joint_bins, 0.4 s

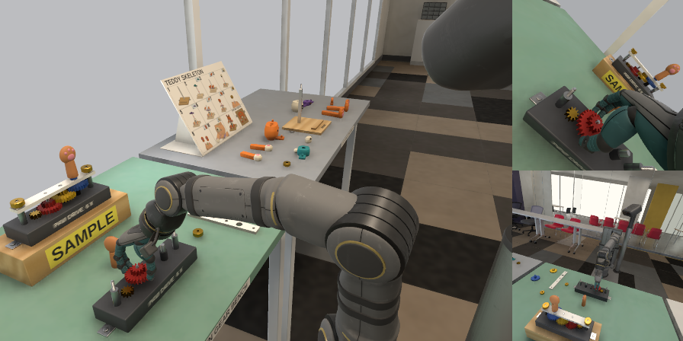R joints 61 -15 55 113 23 40 -15, 473 22 63, 0 2 -100, 100 -1 0, 44, tips 13 10 104, 20 66 106, 5 67 105. Torso joints 315. Base. Camera 39 429 548, 37 -82 -44, -91 -41 0

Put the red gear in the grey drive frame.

127 129 129 133 128 122 128 92 128 128 128 128 128 128 128 128 128 128 128 128 128
